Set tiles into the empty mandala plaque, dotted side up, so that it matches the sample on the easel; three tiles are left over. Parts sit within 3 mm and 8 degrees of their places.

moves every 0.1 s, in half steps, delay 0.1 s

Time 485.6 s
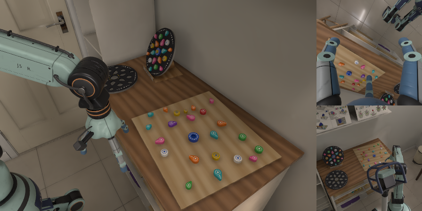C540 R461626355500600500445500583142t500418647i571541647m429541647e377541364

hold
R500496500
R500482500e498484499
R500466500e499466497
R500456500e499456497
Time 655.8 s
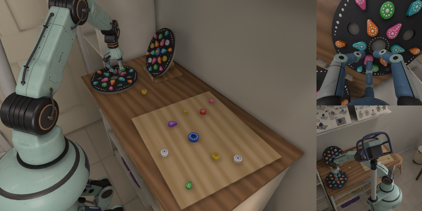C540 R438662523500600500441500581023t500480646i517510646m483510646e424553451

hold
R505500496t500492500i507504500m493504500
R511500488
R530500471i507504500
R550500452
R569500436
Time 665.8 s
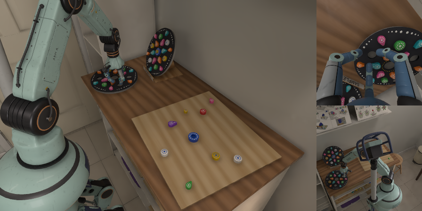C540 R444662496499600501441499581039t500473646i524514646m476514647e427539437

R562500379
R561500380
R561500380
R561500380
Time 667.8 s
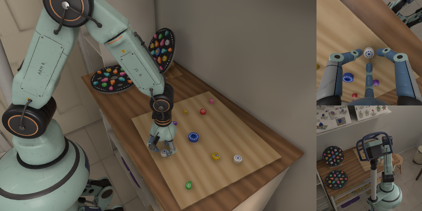C540 R500666384499600501441499581039t500473646i524514646m476514647e453530386

R500502500
hold
hold
hold
R500508500
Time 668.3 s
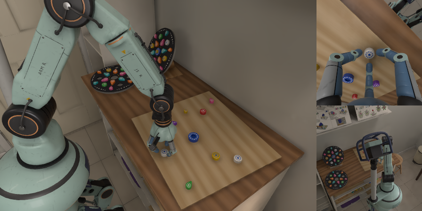C540 R501666384500600500441500581039t500473646i524514646m476514647e453530386

R500516500
R500518500
R500516500
R500512500
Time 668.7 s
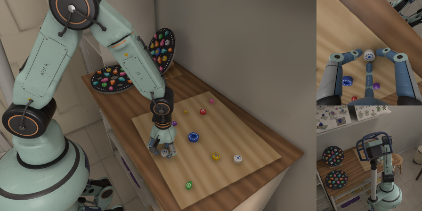C540 R501669384499600500441499581039t500473646i524514646m476514647e455532386

Rt500505500i496498500m504497500
R500504500
Rt500505500i496498500m504497500
Rt500505500i496498500m505498500
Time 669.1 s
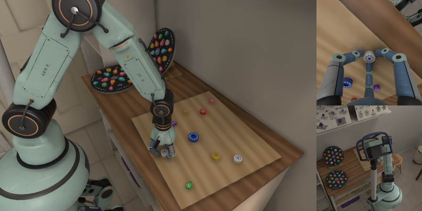C540 R501671384500600500441500581031t500477646i521512646m480511647e457533387

Rt500501500i499500500m501500500
Rt500509496i489494495m512494494
Rt500516492i479488488m521488488
Rt500519490i476486485m524486485
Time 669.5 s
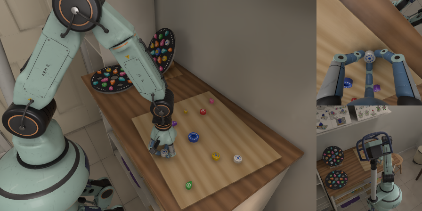C540 R501671384500600500441500581025t500480646i518510646m483510646e457533387

hold
Rt500518491i476487486
hold
Ri476486485m523486485
R500498500
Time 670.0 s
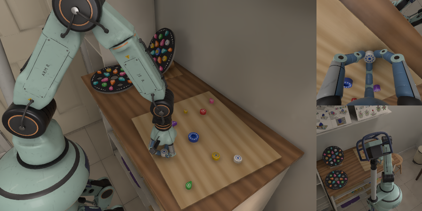C540 R501671384500600500441500581024t500481645i518510645m483510645e457533386

R500494500
R500492500
R500490500
R500486500
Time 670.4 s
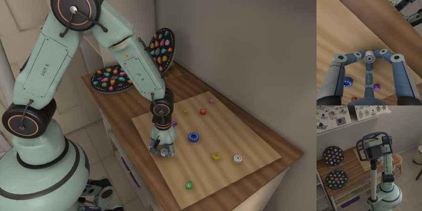C540 R501669384500600500441500581023t500481645i518510645m483510645e455532386

R499478502
R494472510499498497500
R484470523500496500500
R467478550500492500500
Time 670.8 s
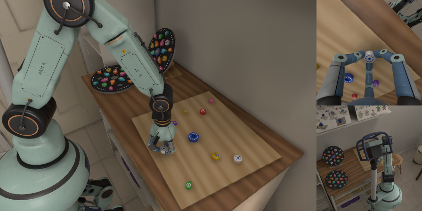C540 R500665385501600500441500580023t500481645i518510645m483510645e452529387

R450488575500486500500
R436496597500482500500
R429498609501480503500t500521489i473485483m526485483
R426500614502480501500t500524487i470483479m529483480
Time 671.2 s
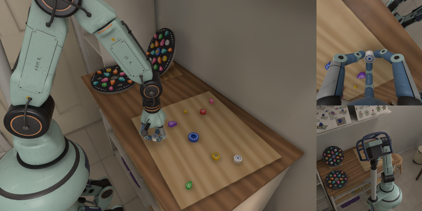C540 R488662403501600500432501573023t500481645i518510645m483509645e442525395

R424500613502480501500t500525485i469482477m531482477
R424500613502480501500t500525486m530483478
R426500614502480501500t500524486i470482478
R426502614501480503500
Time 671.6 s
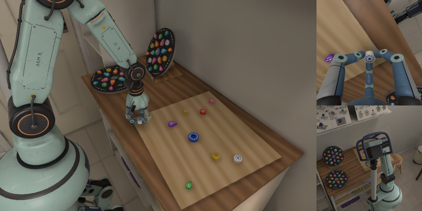C540 R472662428501600499422501562023t500481645i518510645m483510645e435524404

R425502616501478503500
R425500616503478502500
R425500616503480502500
R426500614502480501500
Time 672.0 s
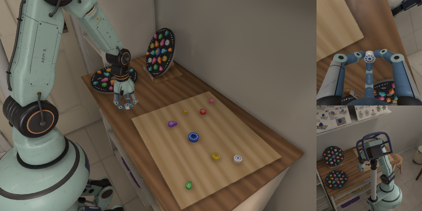C540 R456662452501600499413501549023t500481645i518510645m483510645e430526414

R425500616501480503500
R424500618501480503500
R424502618503480502500
R424502618503478502500
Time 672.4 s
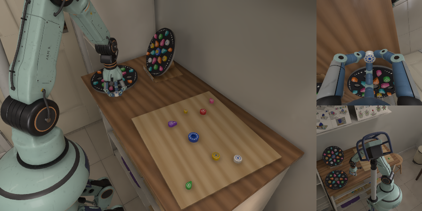C540 R441662474500600499407501537023t500481645i518510645m483510645e426530424

R425500616502478501500
R427500617502480501500
R427502617502480501500
R428502611501480503500
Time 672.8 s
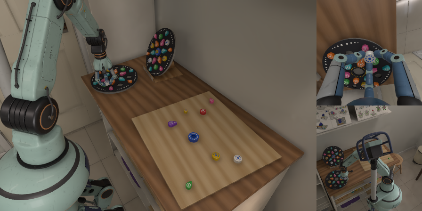C540 R423662502500600499402501520023t500481645i518510645m483510645e417540442

R434502600502482501500
R448508579502486501500i469482477m530482478
R465516554502490501500
R484518528
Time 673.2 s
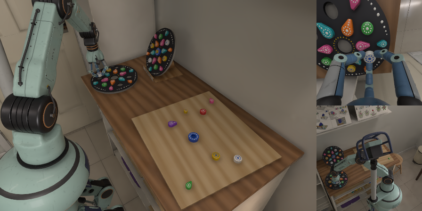C540 R411663520500600499400500509023t500481645i518510645m483510645e412548450

R497516510
R501508503
R500504500502500501500
hold
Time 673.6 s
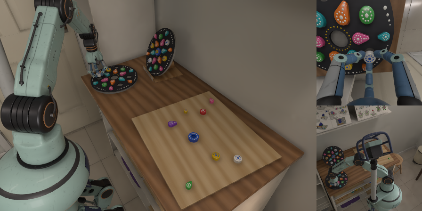C540 R409666524500600500400500507023t500481645i518510645m483510645e411552453

hold
hold
R500504500
R500510500
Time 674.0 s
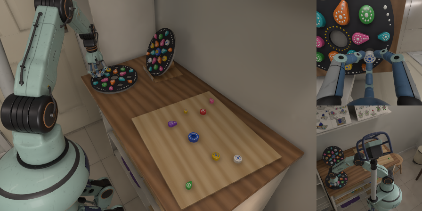C540 R409666524499600500400499507023t500481645i518510645m483510645e411552453

R500514500
R499514502
R499512502
R500510500
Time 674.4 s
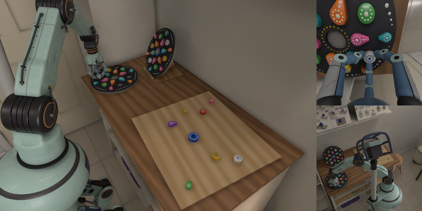C540 R409669524499600500400499507023t500481645i518510645m483510645e411553454

R501506498
R500504500
hold
hold
R498504499
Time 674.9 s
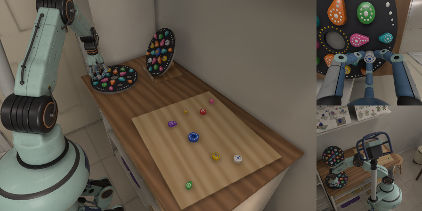C540 R409670524500600500400500507023t500481645i518510645m483509645e411554455

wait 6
R500500500
hold
Ri468482476
hold
Rt500515493i479488488m520488489
Rt500503499i496498499m504498499
Rt500498500i501501500m499501500
Rt500496500i503502500m497502500
Ri503502500m497502500
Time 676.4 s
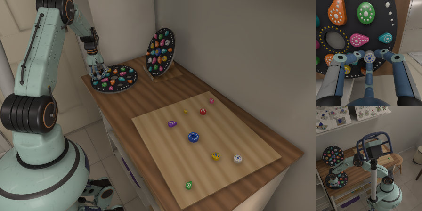C540 R409670524499600500400499507027t500479646i519511646m482510646e411554455

Ri502501500
Rt500498500i502501500m498501500
Rt500499500m498501500
R500498500
R500490500
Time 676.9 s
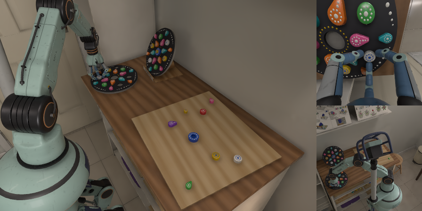C540 R409670524499600500400499507032t500476645i522512645m479512645e411554455

R501480498t500498500i501501500m498501500
R504468493t500497501i501501501m498501501
R514466483497502501500t500497501i502501501m498501501
R535474462497506501500m498501501
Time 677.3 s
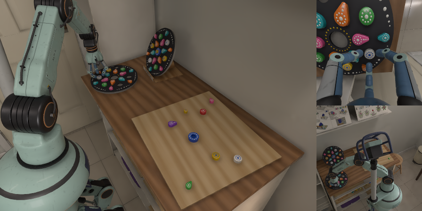C540 R410664522499600500400499507037t500474646i523513646m477513646e411550452

R557486440500508500500t500498500
R577494422500510500500t500499500
R588498410500512500500
R590500406498514499500
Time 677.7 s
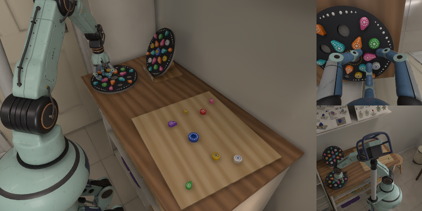C540 R425662506499600500401499515039t500472646i524514646m476514647e419541442

R592500403498514499500
R594500404498514499500
R593498405498512499500
R594500404498512499500
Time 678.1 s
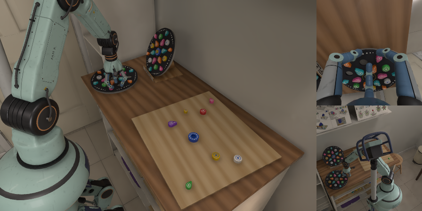C540 R446662486499600500403499525039t500472646i524514646m476514647e428534430

R595500402498514499500
R591500404498514499500
R592500403499512497500
R593500405499512497500
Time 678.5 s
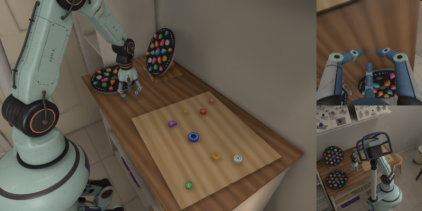C540 R466662464499600500406499534039t500472646i524514646m476514647e436531419

R594500404498514499500
R593500405498514499500
R594500404498514499500
R593500405498512499500
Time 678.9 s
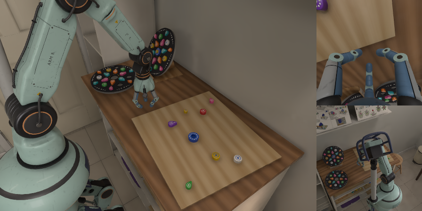C540 R486662443499600501410499544039t500472646i524514646m476514647e444531410

R594500406498512499500
R593500405499514497500
R593500405499514497500
R595500405498512499500
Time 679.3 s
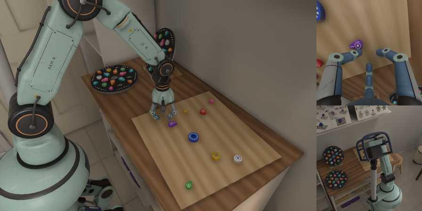C540 R506662422500600501415499553039t500472646i524514646m476514647e453533402

R594500406498512499500
R595500405498514499500
R593500405498514499500
R594500404498514499500
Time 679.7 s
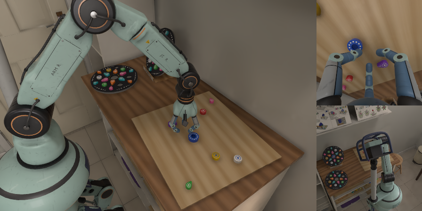C540 R527662401499600501421499561039t500472646i524514646m476514647e464540393

R592500407499512497500
R587502411499512497500
R576504423498510499500
R555512444498508499500
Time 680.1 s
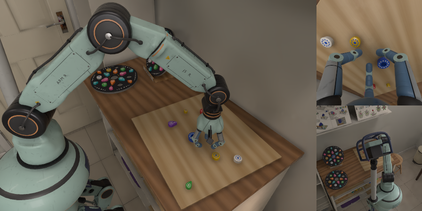C540 R545662382499600501426499568039t500472646i524514646m476514647e474550384

R536518465499506497500
R516518484
R505512496
R500508500
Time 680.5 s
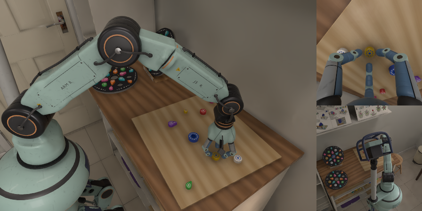C540 R550665377500600500428500570039t500472646i524514646m476514647e477554382

hold
hold
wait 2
R500508500
R498516499
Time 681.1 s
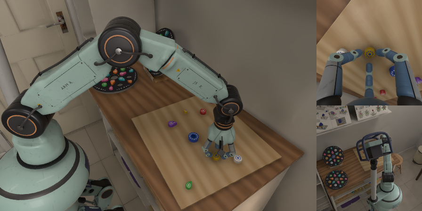C540 R550666377501600500428500570039t500472646i524514646m476514647e477555382

R498518499
R500516500
R500512500
R500508500t500504500i496498500m504498500
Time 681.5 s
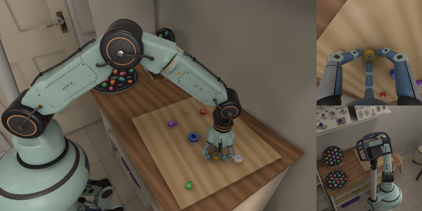C540 R550669377500600500428500570039t500472646i524514646m476514647e478556382

hold
R500502500i496498500m505498500
Rt500504500i496498500m505498500
Rt500504500i496498500m504498500
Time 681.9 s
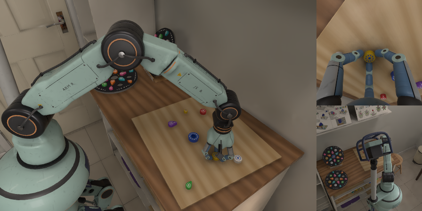C540 R550670377500600500428500570032t500476646i521512647m479512647e479557382

Rt500502501i499500500m501499500
Rt500506497i489494495m511494495
Rt500516491i477487485m523486485
Rt500522487i471483480m529483479
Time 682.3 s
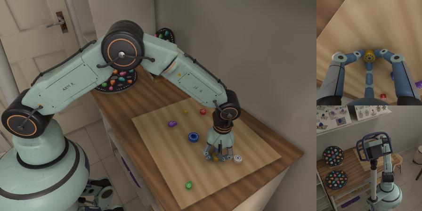C540 R550670377500600500428500570025t500479646i518510646m482510647e479557382

Rt500520489i474485482m527485481
Rt500524486i469483477m532483476
R500498500t500526484i466481474m534481473
R500496500t500527483i465481472m535480471
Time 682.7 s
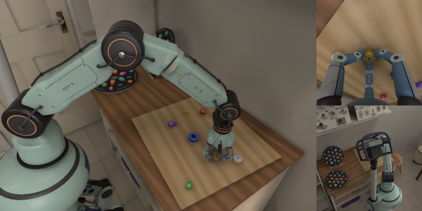C540 R550670377500600500428500570023t500481645i517510645m483510645e479557382

R500496500t500527483i465480471m536480470
R500494500
R500490500
R500484500
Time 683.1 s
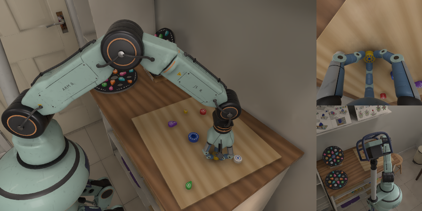C540 R550669377501600500428500570023t500481644i517510645m483510645e478556382

R497480501
R492472509500498500500
R484468521500496500500
R463476546499492502500
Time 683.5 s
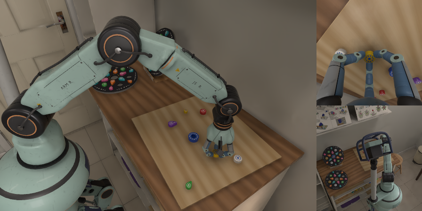C540 R549664379501600500428500569023t500481644i517510645m483510645e475552383

R443490569499490502500
R424496590500486500500
R413498600500484500500
R411498604500484500500
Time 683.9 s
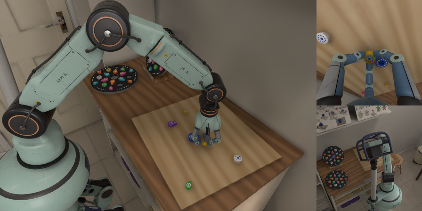C540 R535662395501600500422501562023t500481644i517510645m483510645e466542392

R412500602502484501500
R414502603502484501500
R413500605501484503500
R412500602501484503500
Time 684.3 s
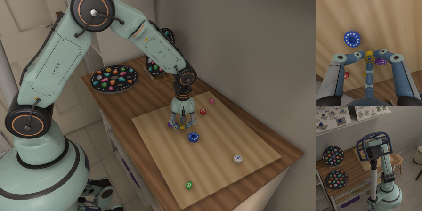C540 R516662417501600500415501552023t500481644i517510645m483510645e456536401

R410500605502484501500
R414500603502484501500i464481471m536479470
R414500603502484501500
R414500603502484501500
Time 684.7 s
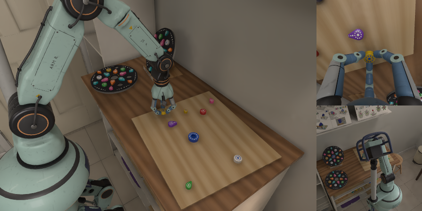C540 R499662437501600500410501543023t500481644i517510645m483510645e449533408

R413500605502482501500
R413500605501482503500
R413500605501484503500
R413500605502484501500
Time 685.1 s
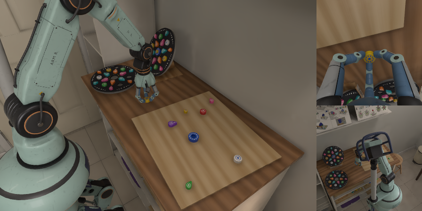C540 R480662460501600500405501531023t500481644i517510645m483510645e442533417

R412500606502484501500
R413500605502484501500
R413502605502484501500
R418502600502484501500
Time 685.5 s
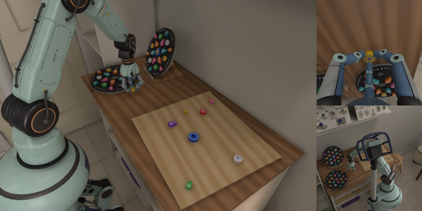C540 R458662485501600500402501518023t500481644i517510645m483510645e432537431

R423502592502486501500
R442508570502490501500
R461514549502492501500
R481516526
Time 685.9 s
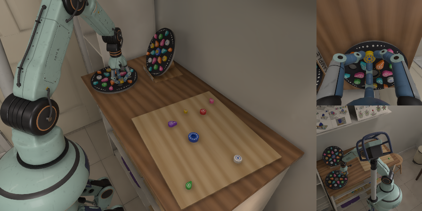C540 R443663503501600500400501508023t500481644i517510645m483510645e427542440

R495514509
R500510500
hold
R500500500
